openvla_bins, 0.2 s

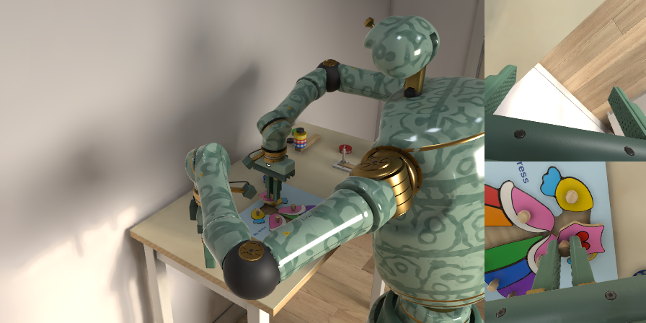R 88 93 1379, 2 87 49, -74 -32 59, 13. L -64 187 1101, 3 88 48, -6 48 -87, 110. Base. Camera 826, -3 -87 -49

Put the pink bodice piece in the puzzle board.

130 141 132 128 115 120 21 128 128 128 128 128 128 255 128 128 128
